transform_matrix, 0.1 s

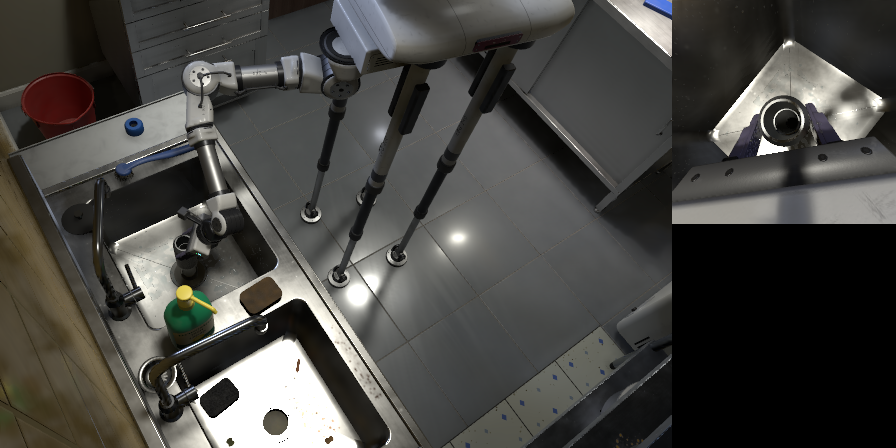R 740 191 187, 49 -29 -83, -49 -87 1, 59. Base. Camera 831 927 1629, -32 -40 -86, -91 39 15
matrix: 0.722 -0.493 0.486 0.740 -0.401 -0.870 -0.287 0.191 0.564 0.012 -0.826 0.187; gripper: 0.059
base: 0.000 0.000 0.000

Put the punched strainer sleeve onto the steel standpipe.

matrix: 0.722 -0.492 0.486 0.739 -0.402 -0.871 -0.284 0.190 0.563 0.010 -0.826 0.161; gripper: 0.049
